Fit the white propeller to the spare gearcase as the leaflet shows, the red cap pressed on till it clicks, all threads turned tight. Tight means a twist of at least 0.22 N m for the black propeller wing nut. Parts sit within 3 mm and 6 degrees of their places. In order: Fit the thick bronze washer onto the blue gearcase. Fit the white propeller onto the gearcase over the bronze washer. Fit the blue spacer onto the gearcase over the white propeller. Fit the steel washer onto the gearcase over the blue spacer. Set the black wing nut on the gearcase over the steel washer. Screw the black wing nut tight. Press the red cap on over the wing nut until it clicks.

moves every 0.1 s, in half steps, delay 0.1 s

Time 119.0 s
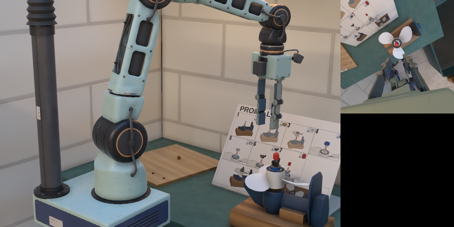C516 R571604609500600500554500416041e492516577

done
